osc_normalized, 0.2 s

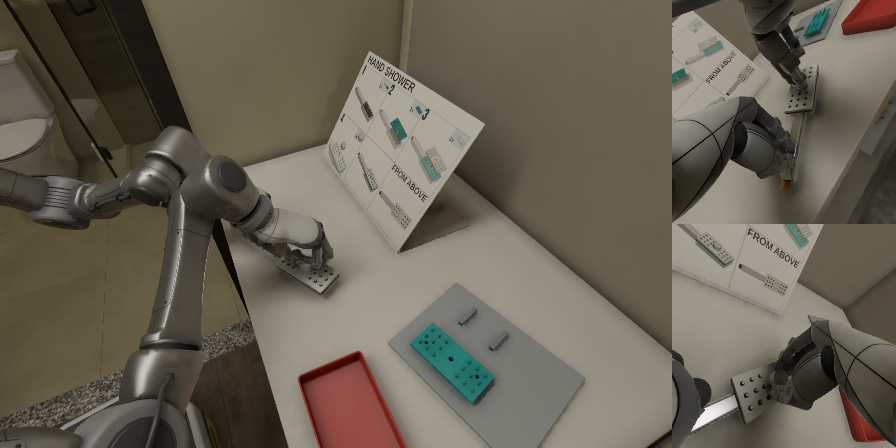R 666 -82 50, 0 1 -100, 86 -51 0, 22, tips 15 31 134, 26 70 135, 7 69 136, -11 44 71. L 616 49 33, 0 0 -100, -83 55 0, 2, tips 17 -41 134, 25 -60 135, 7 -59 135, -11 -43 71. Base. Camera 521 -482 565, 34 62 -71, 85 -52 -5

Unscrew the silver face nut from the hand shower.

[0.002, 0.002, -0.002, 0.005, 0.000, 0.117, 0.89, 0.006, 0.041, -0.008, -0.006, -0.007, -0.006, -0.002, -0.012, -0.003, 0.000, 0.000, -0.010, 0.000, 0.000, 0.000, 0.000, 0.000, 0.000, 0.94, 0.000, 0.000, 0.000, 0.000, 0.000, 0.000, 0.000, 0.000, 0.000, 0.000, 0.000, 0.000, 0.000, 0.000, 0.000]
